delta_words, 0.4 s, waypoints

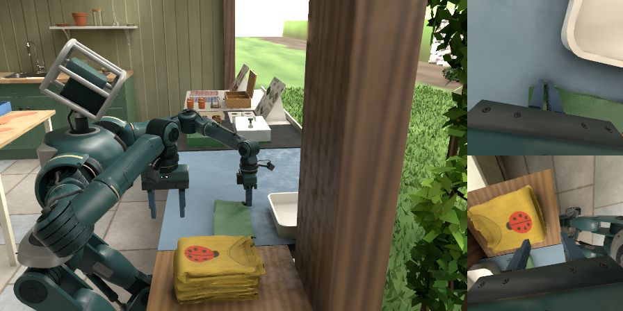R -167 452 866, 0 100 0, -100 0 -9, 60. L 53 638 1299, 0 100 -4, 7 -4 -100, 8. Base. Camera 1454, 0 33 94, 100 1 0

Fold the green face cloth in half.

R right 1 L left 3 up 16 tipaway 0 close 4 B500500500
